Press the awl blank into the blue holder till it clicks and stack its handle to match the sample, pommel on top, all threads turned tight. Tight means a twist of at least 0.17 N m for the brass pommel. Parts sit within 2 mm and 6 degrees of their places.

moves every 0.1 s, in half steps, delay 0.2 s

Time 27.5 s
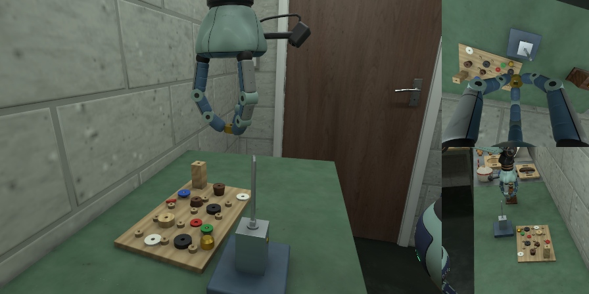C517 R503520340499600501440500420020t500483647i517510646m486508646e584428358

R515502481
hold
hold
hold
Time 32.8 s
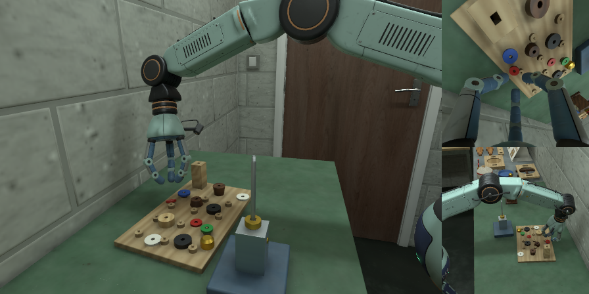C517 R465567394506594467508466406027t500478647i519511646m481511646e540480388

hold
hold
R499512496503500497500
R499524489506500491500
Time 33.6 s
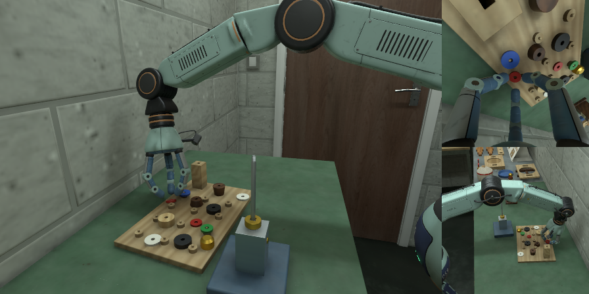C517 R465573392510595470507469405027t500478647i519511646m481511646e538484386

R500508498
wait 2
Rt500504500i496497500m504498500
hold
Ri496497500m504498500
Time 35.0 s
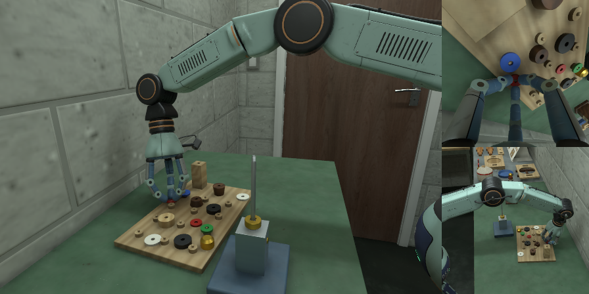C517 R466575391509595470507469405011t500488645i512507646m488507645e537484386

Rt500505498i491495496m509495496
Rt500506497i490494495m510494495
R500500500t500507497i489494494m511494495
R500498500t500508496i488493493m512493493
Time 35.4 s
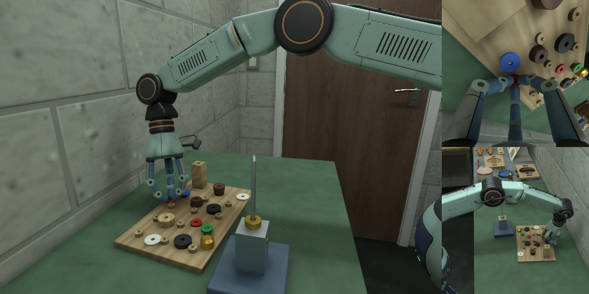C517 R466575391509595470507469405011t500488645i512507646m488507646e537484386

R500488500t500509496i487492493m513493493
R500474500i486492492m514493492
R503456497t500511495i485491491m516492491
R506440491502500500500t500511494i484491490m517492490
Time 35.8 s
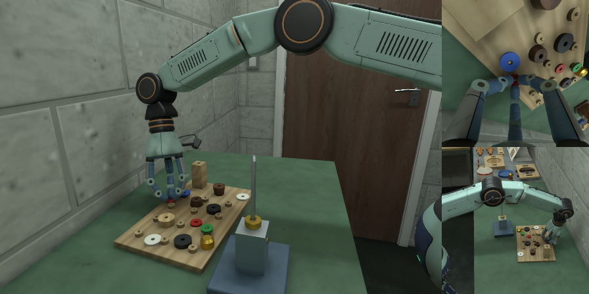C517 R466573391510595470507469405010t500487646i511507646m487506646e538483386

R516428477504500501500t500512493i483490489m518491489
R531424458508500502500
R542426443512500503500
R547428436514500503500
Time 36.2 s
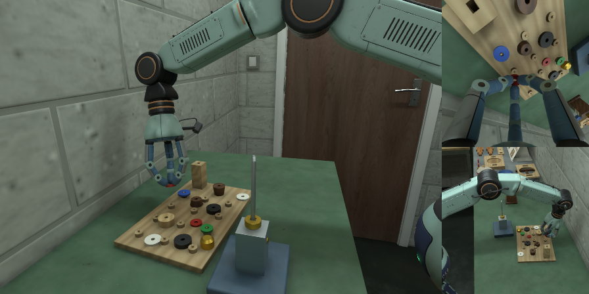C517 R468560388509596472507471404010t500488646i511507646m487506646e544468382

R548430432514500503500
R548432432514500503500
R548434432514500502500
R548434432514500502500
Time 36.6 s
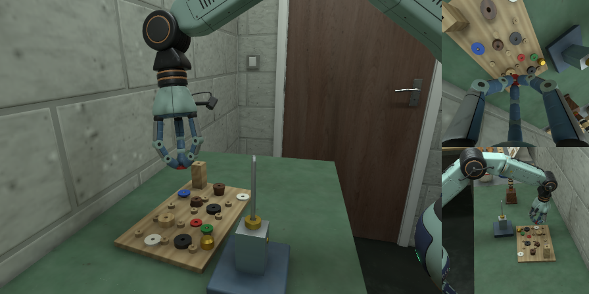C517 R478544374505598482508482402010t500487646i511507646m487506646e557447371

R549434430514500503500
R551436430512500503500
R554442427510500501500
R555450423510500501500
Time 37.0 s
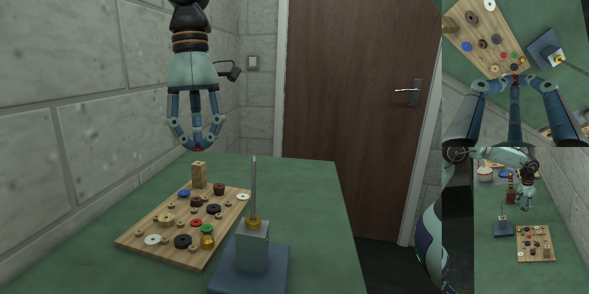C517 R489530359501600492508492401010t500487646i511507646m487506646e572435363

R552464427508498502500
R548478432504498501500
R542490443502500499500
R532498455
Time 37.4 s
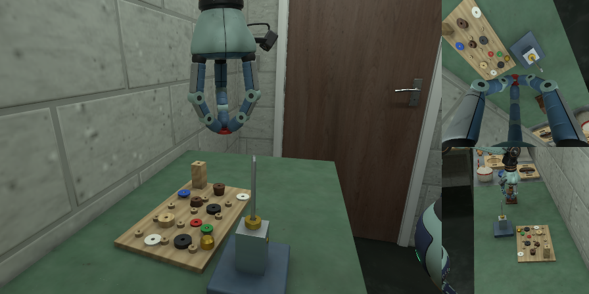C517 R501520343499600500509500400010t500487646i511507646m487506646e584428358

R520500472
R509500490
hold
hold
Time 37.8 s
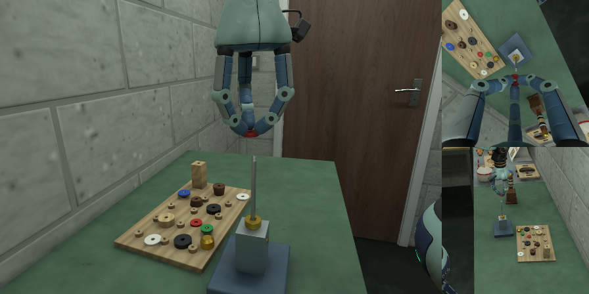C517 R507519334500600500509500400010t500487646i511507646m487506646e586427357

R501520502499500498500
R505536503499500496500
R505534503501500496500
R502524500
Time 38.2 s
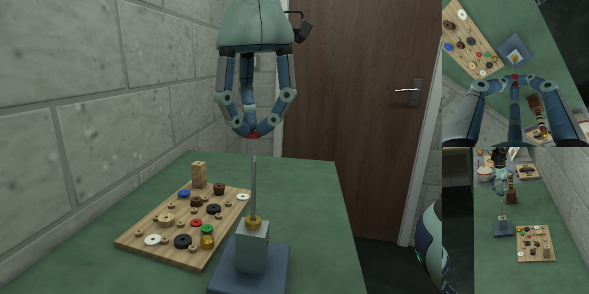C517 R508522335501600500509500400010t500487646i511507646m487506646e585428357

R500518500
R500520500
R500530500
R500542500
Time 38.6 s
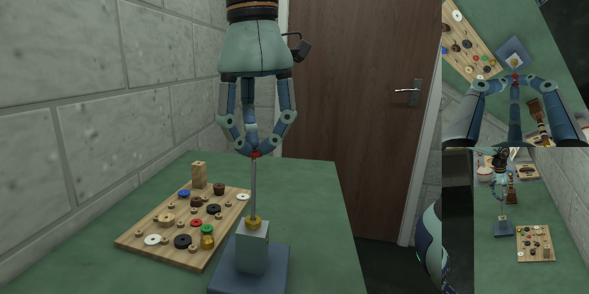C517 R508527335503600500509500400010t500487646i511507646m487506646e583428356

R500558500
R500570500
R500570500
R498566500
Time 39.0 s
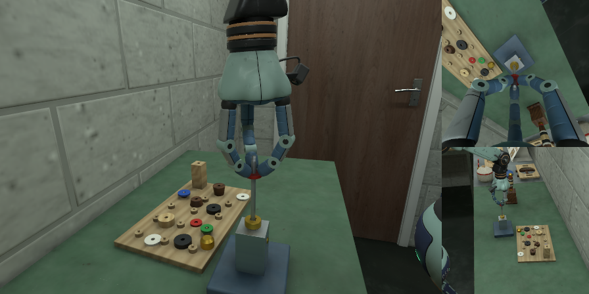C517 R509538335503600500509500400006t500488645i510506645m492504644e578431355

R498554500
R498538500t500513493m506493495
R498520500t500508496i489495493m501496499
R498508500t500500499i499501498m490499504
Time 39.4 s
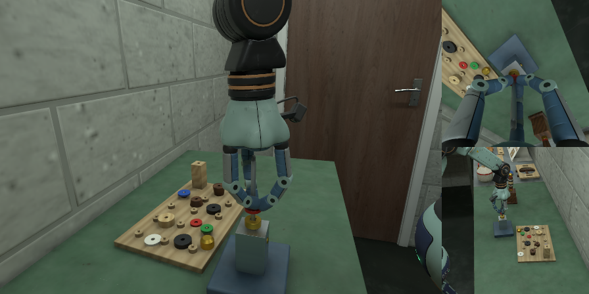C517 R509550335503600501509500400005t500487645i511504645m500506640e573434354

R498504500t500493501i506505501m483503506
Rt500492501i507506501m482503506
Rm487504504
Rm493503502
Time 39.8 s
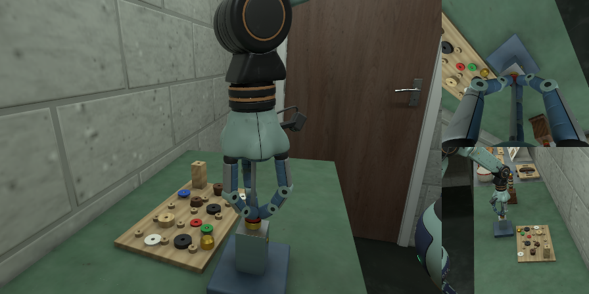C517 R509552335503600500509500400013t500484646i513507645m490507644e572434354

Rt500500501i501501501m499501501
Rt500501500m501500500
hold
hold
R500478500
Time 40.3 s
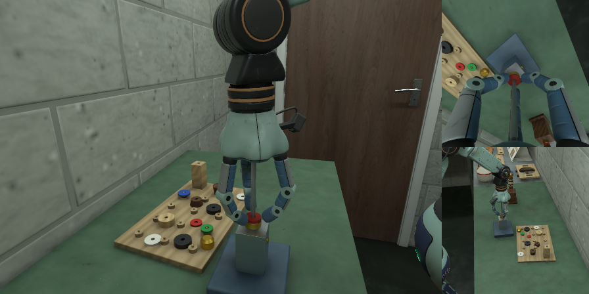C517 R508552335503600500509500400025t500480647i518510647m482510647e572434354

R500456500
R502434500
R502420500
R500410502
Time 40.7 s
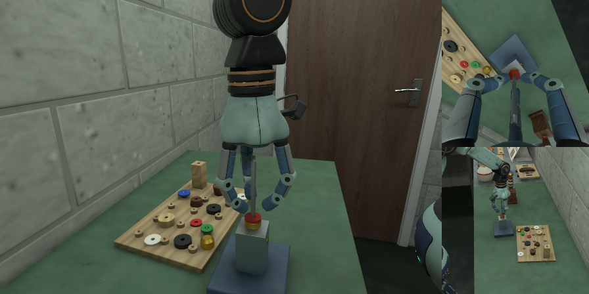C517 R508543335502600500508500400024t500480646i518510647m482510647e577432355

R498410508t500498500i502501500m499501500
R495428528
R489452551t500495500i504502500m496502500
R483476576
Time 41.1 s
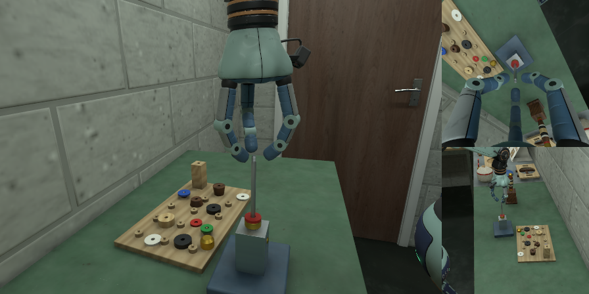C517 R508525337502600500509500400027t500479646i519511647m482511647e585428357

R481494592t500495500i504502500m496502500
R479510598500502500500
R480524596i503502500m497501500
R481540592t500499500m498501500
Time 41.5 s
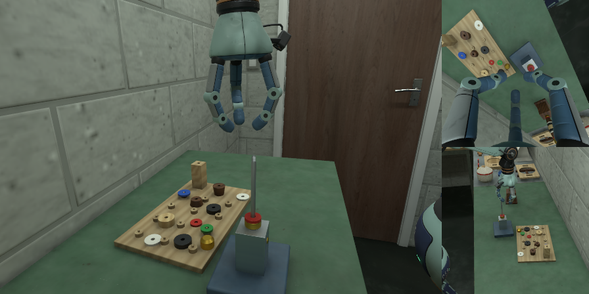C517 R504522356502600499508499400036t500473646i523513647m478513647e584428362

R482550588501502502500
R483560582
R484566577
R484570572501502502500
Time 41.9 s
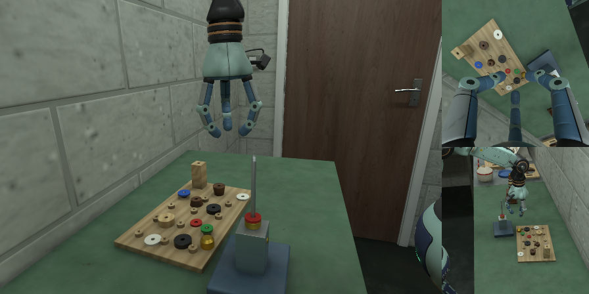C517 R500533376502600499507499400040t500473646i524514647m476514647e577432368

R485572573
R486576569
R486578562501502502500
R489576551
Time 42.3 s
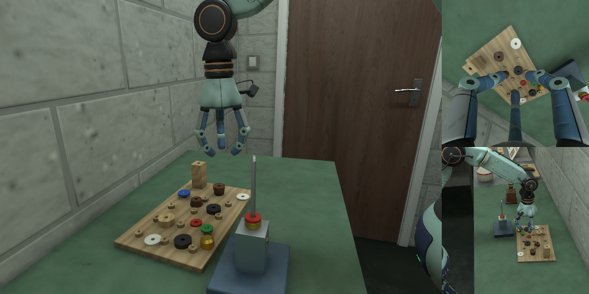C517 R496549392501600499506499400040t500472646i524514647m476514647e568439375

R493568535
R497556518
R498542508
R500522502
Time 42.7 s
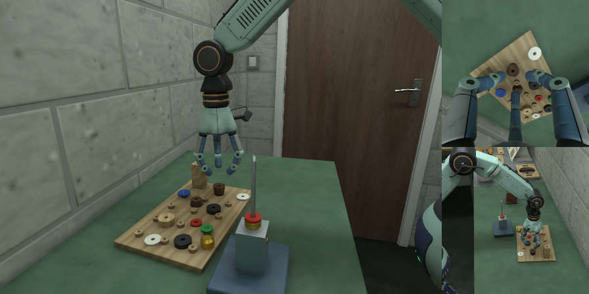C517 R495564400501600499505499400040t500472646i524514647m476514647e560447380

hold
hold
R500514500
R500528500
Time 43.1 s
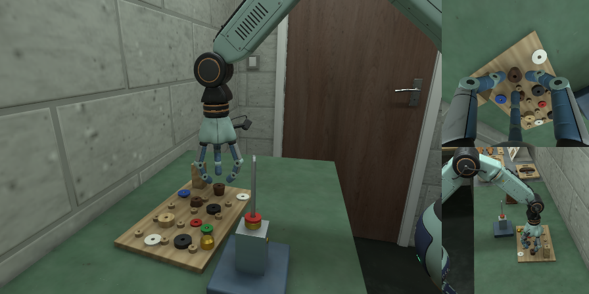C517 R495566400500600500505500400040t500472646i524514647m476514647e559448381

R500532500
R500528500
R500520500
R500514500
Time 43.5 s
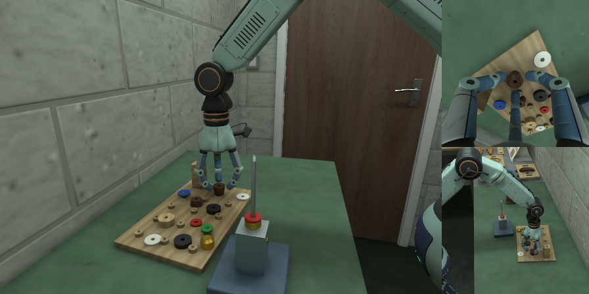C517 R495573400500600500505500400040t500472646i524514647m476514647e556451382

R500508500
hold
hold
Rt500505500i495497500m505497500
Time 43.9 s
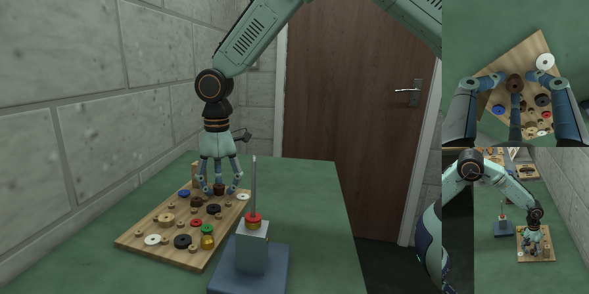C517 R495575400500600500505500400040t500472646i524514647m476514647e556452382

hold
Rt500505500i495497500m505497500
Rt500505500i495497499m505497499
Rt500505500i495497500m505497500
Rt500505500i495497500m505497500
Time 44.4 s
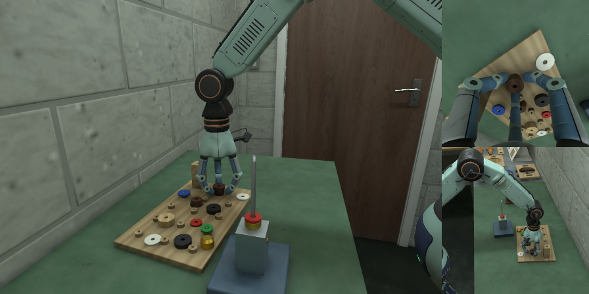C517 R495575400500600500505500400029t500478646i520511647m481511647e556452382

Rt500502499i496498498m504498498
Rt500505497i492495495m508496495
Rt500508495i488493493m512493493
Ri489494494m511494494
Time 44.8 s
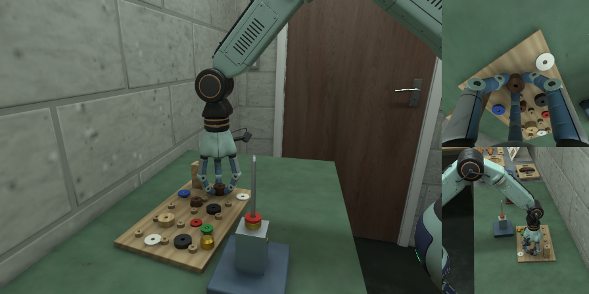C517 R495575400500600500505500400025t500480647i518510647m482510647e556452382

hold
Rt500508497
hold
hold
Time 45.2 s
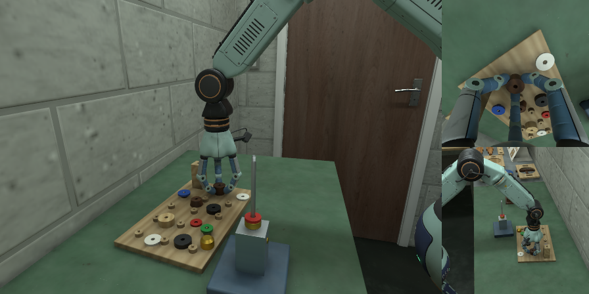C517 R495575400500600500505500400023t500480646i517510646m483509646e556452382

R500496500
R500490500
R500480500
R500468500
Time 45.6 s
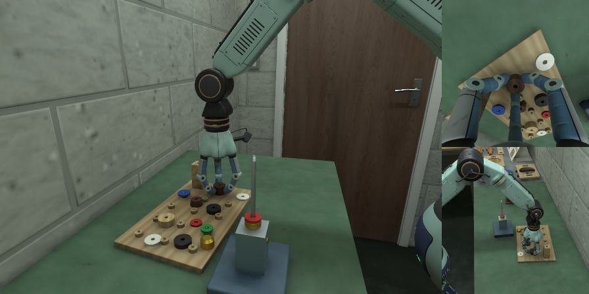C517 R495574400500600500505500400023t500480646i517510646m483509646e556452382

R501450494
R502436484
R507428465
R511424447
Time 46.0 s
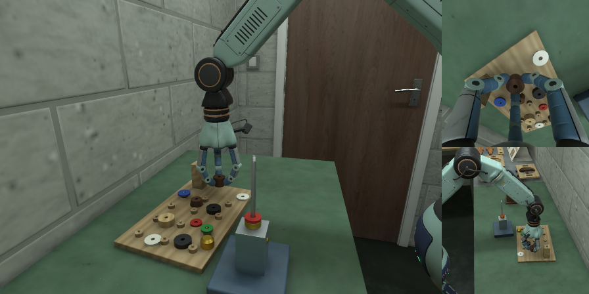C517 R495565400500600500505500400023t500480646i517510646m483509646e561446380

R513426433
R513430425
R514432423
R516434423
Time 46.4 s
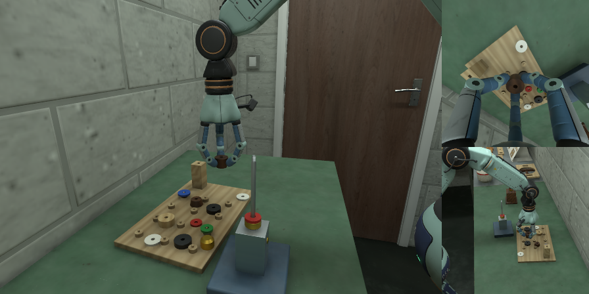C517 R497549387500600500505500400023t500480646i517510646m483509646e570437372

R516432423
R514432421
R515436419
R515440417
